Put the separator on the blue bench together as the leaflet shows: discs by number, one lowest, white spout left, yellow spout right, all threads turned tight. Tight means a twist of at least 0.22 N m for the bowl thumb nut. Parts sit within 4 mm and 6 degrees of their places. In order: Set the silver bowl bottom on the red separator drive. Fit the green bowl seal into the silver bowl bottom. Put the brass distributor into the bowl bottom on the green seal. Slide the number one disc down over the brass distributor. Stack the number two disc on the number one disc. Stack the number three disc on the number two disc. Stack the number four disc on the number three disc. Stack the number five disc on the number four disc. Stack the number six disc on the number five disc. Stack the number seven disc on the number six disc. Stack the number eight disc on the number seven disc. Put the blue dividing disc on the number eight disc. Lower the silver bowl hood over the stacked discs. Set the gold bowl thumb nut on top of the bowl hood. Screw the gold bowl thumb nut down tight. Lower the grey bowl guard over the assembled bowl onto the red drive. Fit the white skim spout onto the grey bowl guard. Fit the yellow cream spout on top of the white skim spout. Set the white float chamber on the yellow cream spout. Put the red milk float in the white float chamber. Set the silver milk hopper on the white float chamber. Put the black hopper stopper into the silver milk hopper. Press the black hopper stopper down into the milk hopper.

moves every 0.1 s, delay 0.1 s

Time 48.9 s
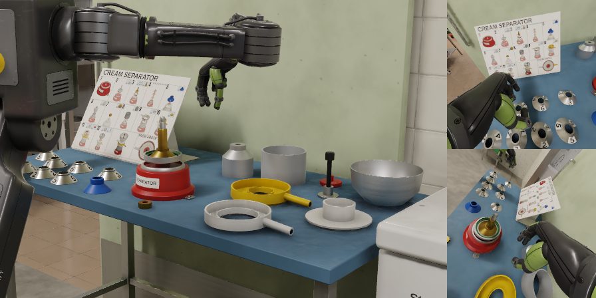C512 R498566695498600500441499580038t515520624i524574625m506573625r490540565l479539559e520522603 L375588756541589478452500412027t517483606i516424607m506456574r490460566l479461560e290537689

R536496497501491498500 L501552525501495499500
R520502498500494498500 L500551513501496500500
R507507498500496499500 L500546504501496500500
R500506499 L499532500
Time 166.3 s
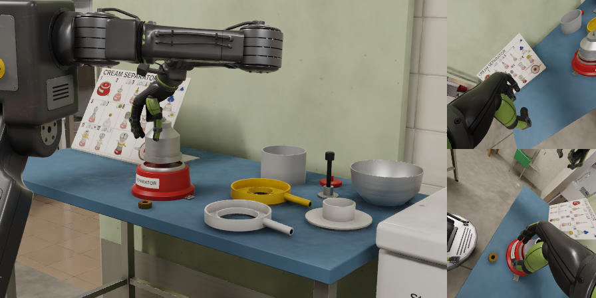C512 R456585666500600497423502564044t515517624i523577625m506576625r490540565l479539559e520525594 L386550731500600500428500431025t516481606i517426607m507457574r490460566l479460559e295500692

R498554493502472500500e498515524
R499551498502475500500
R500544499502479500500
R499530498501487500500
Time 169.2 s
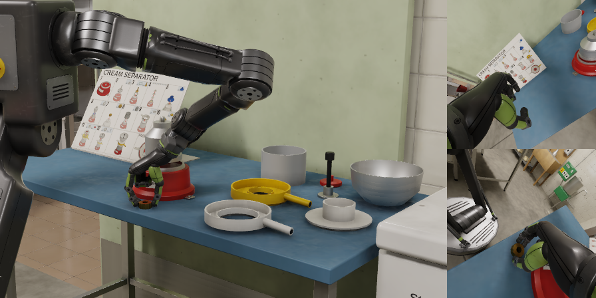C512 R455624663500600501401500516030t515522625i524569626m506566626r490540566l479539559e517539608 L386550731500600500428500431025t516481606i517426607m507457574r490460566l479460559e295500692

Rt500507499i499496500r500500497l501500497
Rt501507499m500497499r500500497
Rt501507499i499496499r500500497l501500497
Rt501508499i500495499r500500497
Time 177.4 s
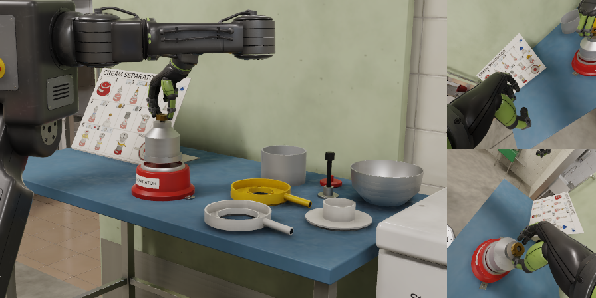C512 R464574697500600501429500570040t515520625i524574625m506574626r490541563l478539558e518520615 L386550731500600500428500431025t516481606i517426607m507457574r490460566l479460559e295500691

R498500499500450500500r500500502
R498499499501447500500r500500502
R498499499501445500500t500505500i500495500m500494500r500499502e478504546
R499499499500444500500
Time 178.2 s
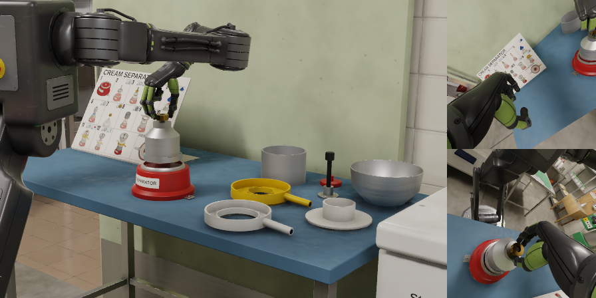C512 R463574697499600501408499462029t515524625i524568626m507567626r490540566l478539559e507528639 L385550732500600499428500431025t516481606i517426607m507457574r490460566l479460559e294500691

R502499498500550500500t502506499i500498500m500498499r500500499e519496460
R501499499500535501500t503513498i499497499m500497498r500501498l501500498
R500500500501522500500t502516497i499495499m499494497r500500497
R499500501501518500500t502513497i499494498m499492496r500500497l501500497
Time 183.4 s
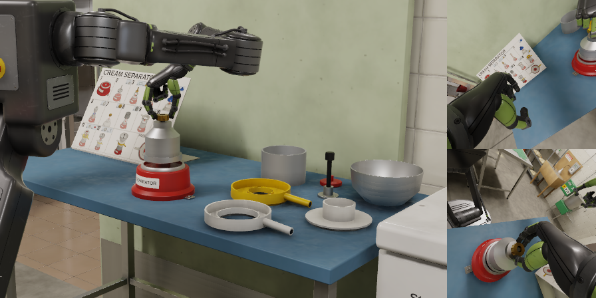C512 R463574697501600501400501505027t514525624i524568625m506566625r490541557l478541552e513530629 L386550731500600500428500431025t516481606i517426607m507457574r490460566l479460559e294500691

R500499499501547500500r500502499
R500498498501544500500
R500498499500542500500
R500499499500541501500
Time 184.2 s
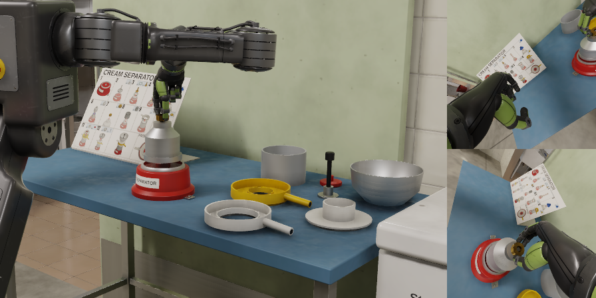C512 R464575697500600501480499598027t514526625i524568625m507566626r490543556l478542551e518526613 L386550731500600500428500431025t516481606i517426607m507457574r490460566l479460559e295500691

R499499499500548500500t503511497m499493497
R499499499500549500500
R499498499500542500500t502508498i499496499m500495498
R499498499500506500500t500503500i500499500m500499500e497497507
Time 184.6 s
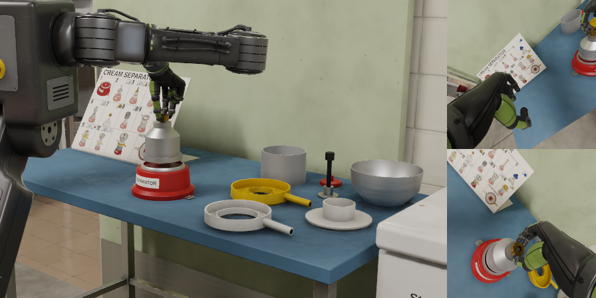C512 R464575696500600501548499588026t515525624i524568625m506566625r490543556l478542551e513529627 L386550731500600500428500431025t516481606i517426607m507457574r490460566l479460559e295500691

R499498500499466499500t499499500i500501500m501502500
R501499498499449499500t499497500i500504500m500504500
R501499498500447500500t499496500i500505500m500505500e513492461
R500499499500452501500t500496500i500505500m500507500r500498504l500498504
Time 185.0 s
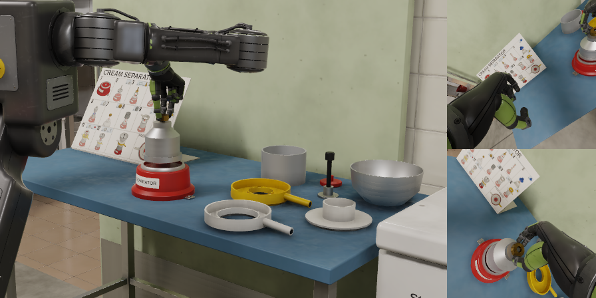C512 R464575696501600500522499598031t515523625i524570625m507568626r490543556l478542551e516528621 L386550731500600500428500431025t516481606i517426607m507457574r490460566l479460559e294500691

R499499501500457501500r500499504l500499503
R499499501500460501500t500499500i499500500m500502500r500498506l501498506
R499498501501460501500i500499500r500500504l500500503
R499498500501460500500r500500503l500500503
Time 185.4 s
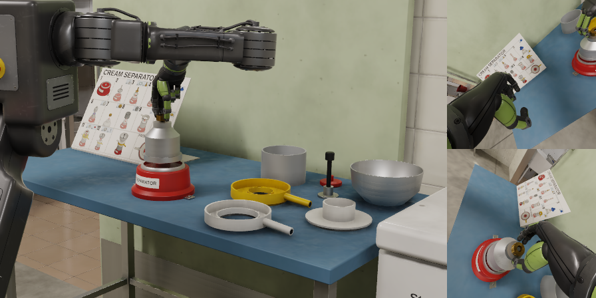C512 R464575697501600500456500590040t515519625i524574625m506575626r490541560l478540555e518525613 L386550731500600500428500431025t516481606i517426607m507457574r490460566l479460559e295500691

R499499499501458500500r500500502l500500502
R499499499500455500500r500500502e492515524
R499500499500450500500r500500502
R498500499500447500500l501500501
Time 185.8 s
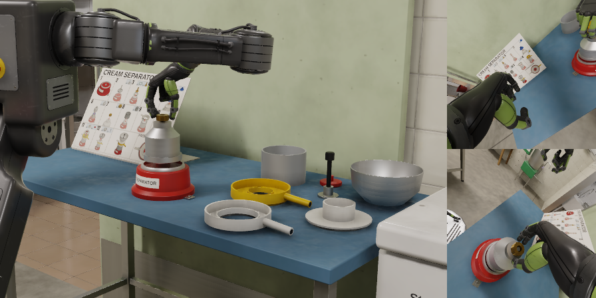C512 R464574697500600501411500546039t515519625i524573625m506574626r490541564l478540558e516529619 L386550731500600500428500431025t516481606i517426607m507457574r490460566l479460559e295500691

R498499499501445500500t500506500i500496500m500494500r500499501l501499501
R498498499501444499500r500499501
R499498499500455499500t500506500i500495500m500494500e478496537
R500499499500495499500t500502500i500496500m500494500
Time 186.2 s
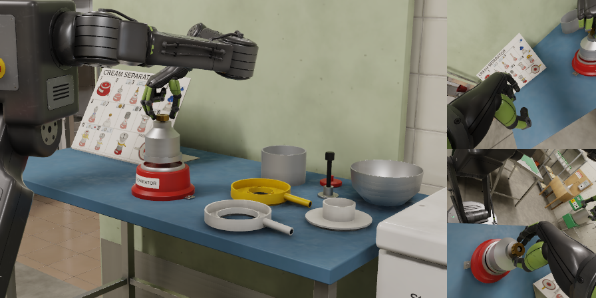C512 R463574697499600502405500467031t515523625i524570625m506570626r490540566l479539559e508532637 L386550731500600500428500431025t516481606i517426607m507457574r490460566l479460559e295500691

R500499498500535499500t500500499i500498500m500494499
R502499497500553499500t500502499i499500500m500499499
R502499498500556500500t502508499i499499500m500498499r500500499e521495457
R501499499500554501500t502513498i499496499m500497499r500500497l500501498
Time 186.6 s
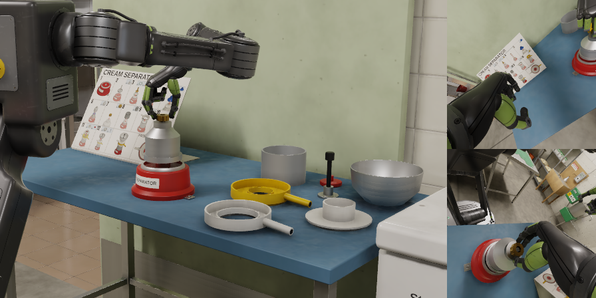C512 R463574697501600501400501496029t514523624i524568625m506566626r490540566l479539559e511532630 L386550731500600500428500431025t516481606i517426607m507457574r490460566l479460559e294500691

R500499500501551500500t502514497i499494498m500493497l501500497
R500499499501547500500t502512497m499492497r500500497l501500497
R500499499501544500500r500500497l501500497
R499499499501542500500r500500497
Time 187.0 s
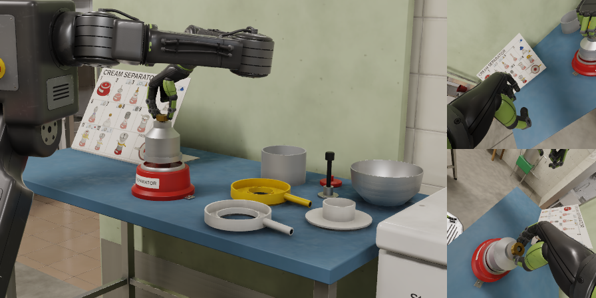C512 R464575697501600501425500566027t514526624i523568625m507567626r490540563l479539557e517529615 L386550731500600500428500431025t516481606i517426607m507457574r490460566l479460559e295500691

R499499498500541500500r500500497l500500498
R499499498500541501500r500500497l500500498
R499499499501543501500
R499499500501548500500r500501498l500501498
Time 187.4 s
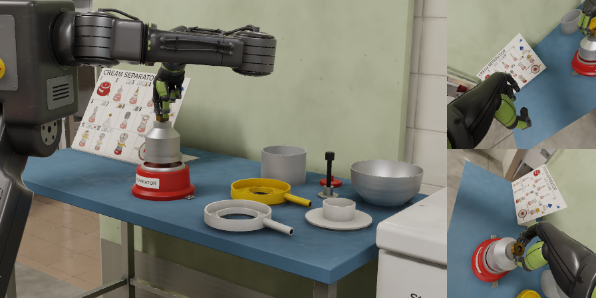C512 R464575696501600501478500598026t515526624i523568625m506567625r490540559l479539554e518528613 L386550731500600500428500431025t516481606i517426607m507457574r490460566l479460559e295500691

R499499500500551500500
R499498499500554500500e482506547
R500498499500538500500t501507499i500496500m500496499
R500498500500496499500t500501500i500499500m500499500
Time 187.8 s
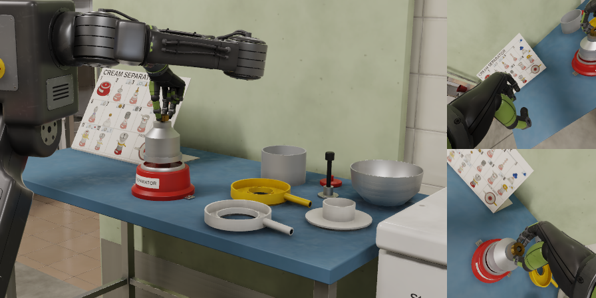C512 R464575696500600501550499586026t515526624i523568625m506567625r490541557l479540552e513532628 L386550731500600500428500431025t516481606i517426607m507457574r490460566l479460559e295500691

R500499499499460499500t500499500i500502500m500502500l500500501
R501499498500447500500t500497500i500504500m500504500
R501499498500448500500t500496500i500505500m500505500e512487465
R500499499500453500500
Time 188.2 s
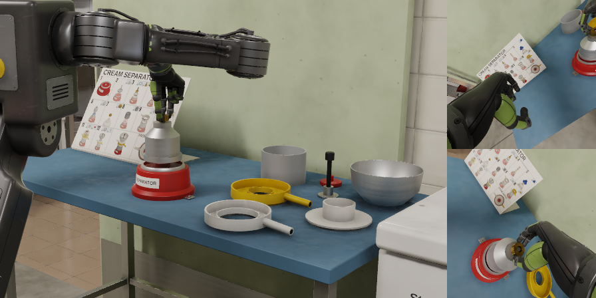C512 R464575696501600500516500599031t515523625i523570625m506569626r490541557l478540552e516530619 L386550731500600500428500431025t516481606i517426607m507457574r490460566l479460559e294500691

R499499501500456501500i500501500m500504500r500499502l500499501
R499498501501458501500i500499500l500500502
R499498501501459501500i500499500r500500504l500500502
R499498500501459500500i500501500r500499503
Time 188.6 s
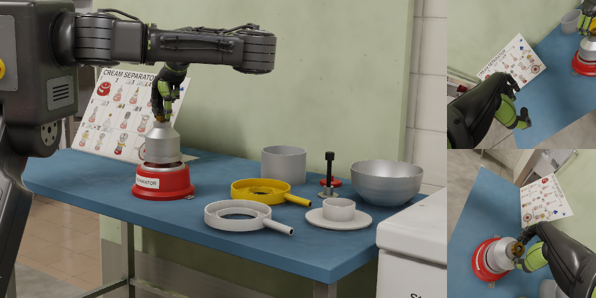C512 R464575697501600500450500587038t515520625i523573625m506574626r491540559l478540554e518527613 L386550731500600500428500431025t516481606i517426607m507457574r490460566l479460559e295500691

R499499499501456500500i500501500r500500502l500500502
R499499499500451500500r500500502
R498499499500448500500r500500502
R498499500500446500500t500502500i500499500m500498500r499501504l501499504
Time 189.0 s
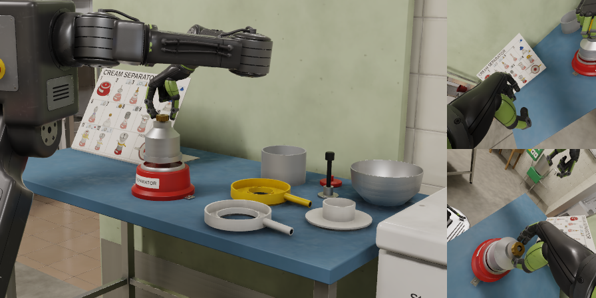C512 R464575697500600501407500538039t515520625i523574625m506574626r491540562l478540556e516530621 L386550731500600500428500431025t516481606i517426607m507457574r490460566l479460559e295500691

R498499499500444500500t500506500i500495500m500494500
R499499499500444499500
R499499499500459499500t500505500i500495500m501494500e479497532
R499499499500481499500t500500499i500495500m501494499
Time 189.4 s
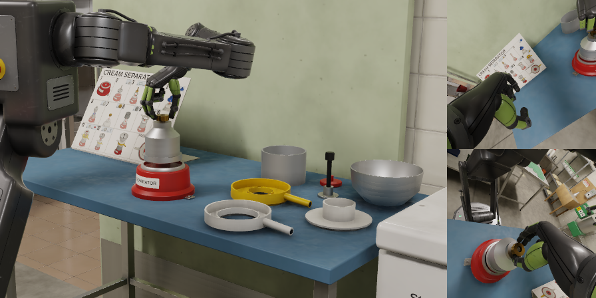C512 R463575697499600501409500457031t515524625i523570625m506570626r490540566l479539560e506532640 L386550731500600500428500431025t516481606i517426607m507457574r490460566l479460559e295500691

Ri501500500m500494500
R501499498t500504499i500499499m500499499
Rt500510499i499498499m500498499r500500498l500500499
Rt501514498i499495499m500497498r500500497l501500497
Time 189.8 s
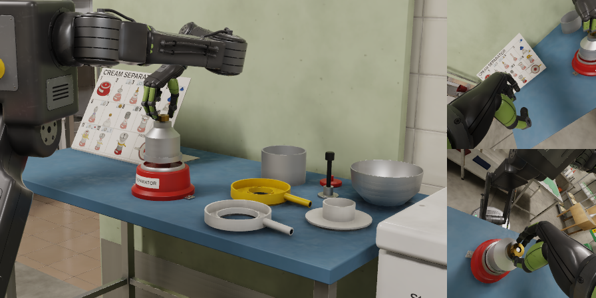C512 R463575697500600501418500443029t515523624i524569625m506566626r490541566l479539560e504531643 L386550731500600500428500431025t516481606i517426607m507457574r490460566l479460559e294500691

R500499499500506500500t501510498i500496499
R500499499500526500500i500495499m500495498r500500497l501500497
R501499499500546500500r500500497e522501465
R502499498501554500500l500500498
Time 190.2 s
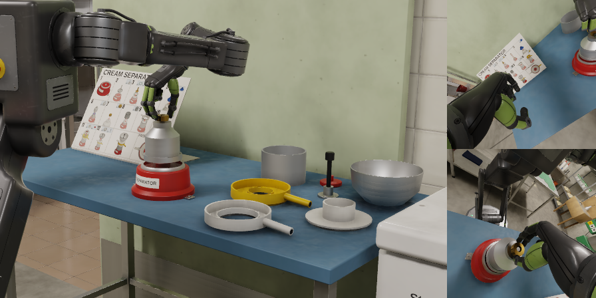C512 R463575697500600501409501458027t514526624i524568625m507567625r490540563l479539557e506532640 L386550731500600500428500431025t516481606i517426607m507457574r490460566l479460559e294500691

R502499498501555500500t502511498i499495499m499494498r500500497l500500498
R501499499500553500500t503512498i499494499m499493498l500501498
R500499499500551500500r500501497l501501498e513491465
R500499499501547501500l500501498
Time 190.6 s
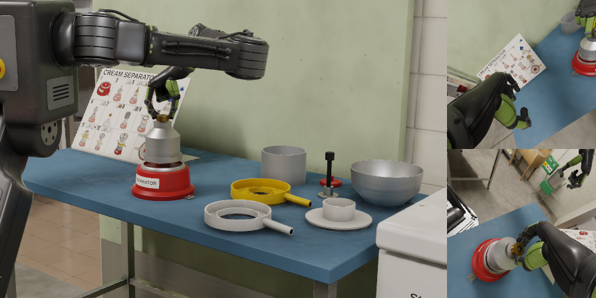C512 R464575697501600501407501536027t514526624i524569625m506567625r490540560l479539554e515531622 L386550731500600500428500431025t516481606i517426607m507457574r490460566l479460559e294500691

R500499499501543501500t502511497r500501498l500501498
R500499498500542500500
R499500498500541500500
R499499499500541500500i498493498r500501499l500501499
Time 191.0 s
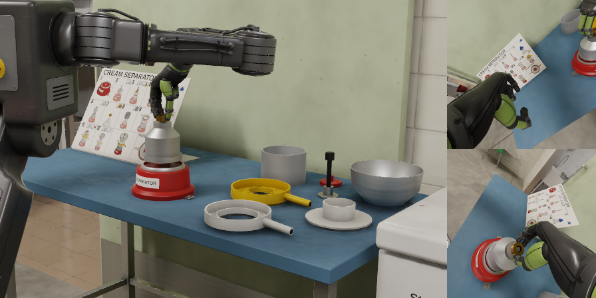C512 R464575697501600500450500587026t515526624i524569625m506567626r490541557l478541552e518528612 L386550731500600500428500431025t516481606i517426607m507457574r490460566l479460559e295500691

R499499499500544500500
R500499499501548500500
R500499499500551500500
R499499500500553500500
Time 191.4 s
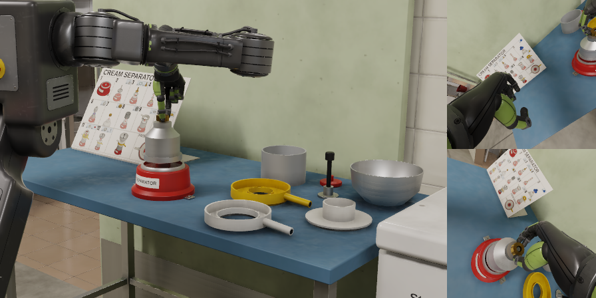C512 R464575696500600501513499599026t515526624i523568625m506566626r490542556l478542551e516530618 L386550731500600500428500431025t516481606i517426607m507457574r490460566l479460559e295500691

R499499500500538499500t501507499i500496500m500497499
R500499500500496499500t500502500i500499500m500499500
R500499499500460500500t500499500i500502500m500502500e516492464
R501499498500447500500t500497500i500504500m500504500
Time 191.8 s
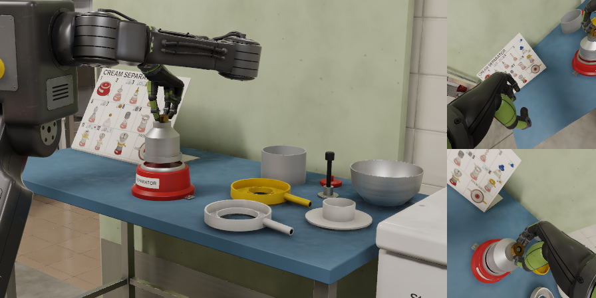C512 R464575697501600501553499585028t515524625i524568625m506566626r490542556l478542551e512532628 L385550731500600500428500431025t516481606i517426607m507457574r490460566l479460559e295500691

R501499498500447500500t500496500i500506500m500508500r500499501l500499501e513487463
R500499500500452500500i500505500m500507500r500499502
R499498501500457501500i500502500m500504500r500499506l501498505
R499498501500459501500i500499500r500499505l501499504
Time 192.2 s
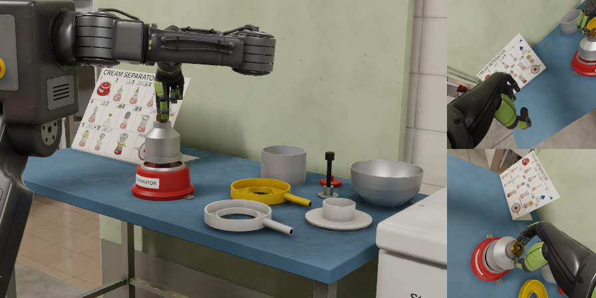C512 R464575696502600500480500598038t515521625i524574625m506574626r490541557l478541551e518528614 L386550731500600500428500431025t516481606i517426607m507457574r490460566l479460559e295500691

R500498501501459501500i500499500l501499506
R499498500501458501500m500499500r500500502
R499499499501456500500r500500502l500499503
R499499499500452500500r500500502
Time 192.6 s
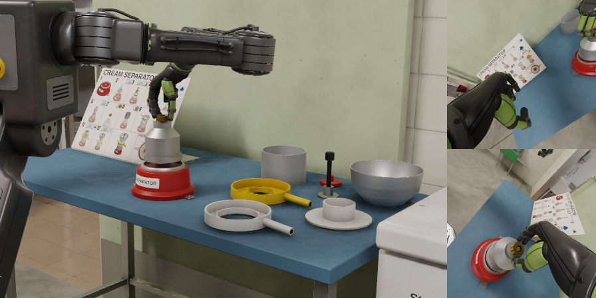C512 R464575697501600501427500568039t515520625i524574625m506574626r490540563l479539558e517528615 L386550731500600500428500431025t516481606i517426607m507457574r490460566l479460559e295500691

R499499499500448500500r500500502l500500501
R498499500500446500500t500502500i500499500m501498500r500500502
R498499499500445500500t500506500i500495500m501494500
R498498499500445500500e474498545
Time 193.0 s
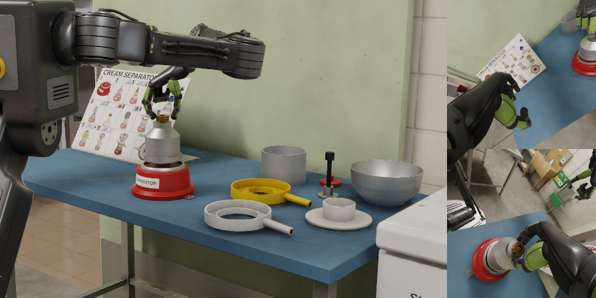C512 R464575697500600501400500499038t515520625i524574625m506573626r490540565l479539559e512532630 L386550731500600500428500431025t516481606i517426607m507457574r490460566l479460559e295500691

R499498499500473499500t500506500i500495500m500494500
R500499499500518499500t500501500i500495500m500494500
R501500498500547499500t500502499i500499500m500499499
R502500497500555500500t501507498i500498499m499498498e523497456
